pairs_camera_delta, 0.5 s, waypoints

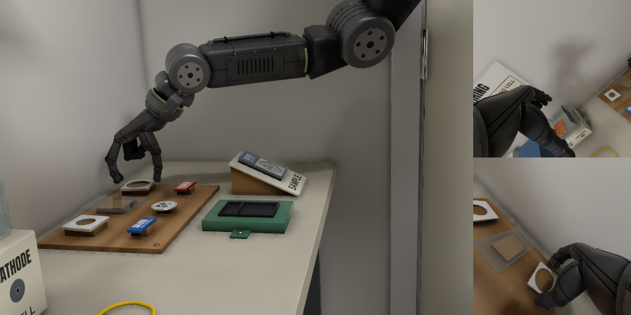R -168 31 902, 5 97 24, -99 1 15, 55, tips 13 6 105, 20 73 105, 5 73 105, -9 34 56, -18 33 50. L -172 -174 467, 7 97 24, 97 0 -26, 81, tips 13 10 103, 18 -89 104, 3 -90 105, -11 -90 102, -24 -88 86. Camera 1123, -6 -97 -24

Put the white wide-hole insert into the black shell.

R: position x=+0 y=+12 z=+3 rotation rx=-0.1 ry=+0.0 rz=+0.1 grip=+1 thumb thumb_x=+0 thumb_y=+0 thumb_z=+0 index index_x=+0 index_y=+0 index_z=+0 middle middle_x=+0 middle_y=+0 middle_z=+0 ring ring_x=+0 ring_y=+0 ring_z=+0 little little_x=+0 little_y=+0 little_z=+0 | L: rotation rx=+0.0 ry=+0.0 rz=+0.1
